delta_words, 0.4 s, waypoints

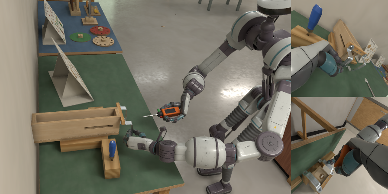R 228 942 1127, -94 12 -32, 34 33 -88, 36, tips 19 29 153, 30 85 155, 6 87 154. L 53 996 1011, -24 35 91, 94 -13 30, 2, tips 21 -41 153, 29 -63 154, 5 -65 153. Base. Camera 1888, 8 60 80, 99 -13 0

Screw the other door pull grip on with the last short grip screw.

R left 13 up 8 near 21 tipnear 16 cw 1 tipright 6 close 15t502529492i499484495m500491498 L right 0 tipaway 0 close 2t504478492i500513494m501509496 B500500500
